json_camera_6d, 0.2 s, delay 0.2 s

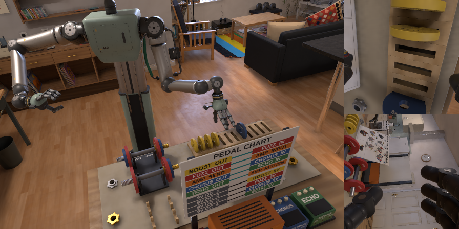R -591 -65 1210, 97 2 -22, -12 -81 -58, 45, tips 0 -32 145, 23 31 146, 0 31 146, -23 31 147. L 276 51 1315, 18 94 29, -28 -23 93, 116, tips 0 68 145, 23 -102 130, 0 -67 147, -23 -103 129. Base. Camera 980, -8 -81 -59
{"right": {"position": [-0.591, -0.065, 1.210], "rotation": [0.190, -0.586, 0.787, -0.115, -0.810, -0.575], "gripper": 0.045, "thumb": [0.000, -0.032, 0.145], "index": [0.023, 0.031, 0.146], "middle": [0.000, 0.031, 0.146], "ring": [-0.023, 0.031, 0.147]}, "left": {"position": [0.276, 0.051, 1.315], "rotation": [-0.944, 0.245, -0.221, -0.278, -0.232, 0.932], "gripper": 0.116, "thumb": [0.000, 0.068, 0.145], "index": [0.023, -0.102, 0.130], "middle": [0.000, -0.067, 0.147], "ring": [-0.023, -0.103, 0.129]}, "base": [0.000, 0.000, 0.000]}

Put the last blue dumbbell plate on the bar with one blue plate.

{"right": {"position": [-0.591, -0.064, 1.210], "rotation": [0.190, -0.586, 0.787, -0.113, -0.810, -0.576], "gripper": 0.046, "thumb": [0.000, -0.032, 0.145], "index": [0.023, 0.031, 0.146], "middle": [0.000, 0.031, 0.146], "ring": [-0.023, 0.031, 0.147]}, "left": {"position": [0.365, 0.028, 1.346], "rotation": [-0.942, 0.255, -0.219, -0.276, -0.213, 0.937], "gripper": 0.116, "thumb": [0.000, 0.068, 0.145], "index": [0.023, -0.102, 0.129], "middle": [0.000, -0.066, 0.147], "ring": [-0.023, -0.103, 0.129]}, "base": [0.000, 0.000, 0.000]}
